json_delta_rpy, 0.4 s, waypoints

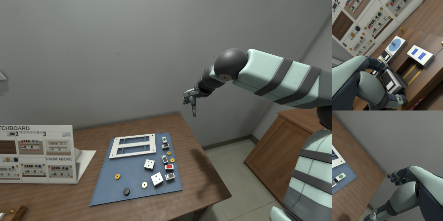R 511 -231 1127, 0 0 -100, 100 0 0, 81, tips 13 -10 103, 18 89 104, 3 90 105, -11 90 102. L 321 652 840, -1 -5 -100, -99 11 1, 54, tips 13 -6 104, 20 -73 105, 5 -73 105, -8 -34 53. Base. Camera 138 -21 1413, 78 -21 -59, -26 -97 0

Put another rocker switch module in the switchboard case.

{"right": {"position": {"x": 0.2, "y": 0.2, "z": -0.1}}, "left": {"position": {"x": -0.3, "y": 0.4, "z": 9.7}, "thumb": {"thumb_x": 0.1, "thumb_y": 0.6, "thumb_z": 0.0}, "index": {"index_x": 0.0, "index_y": -0.3, "index_z": 0.0}, "middle": {"middle_x": -0.1, "middle_y": -0.4, "middle_z": 0.0}, "ring": {"ring_x": 0.0, "ring_y": -0.1, "ring_z": 2.2}}}
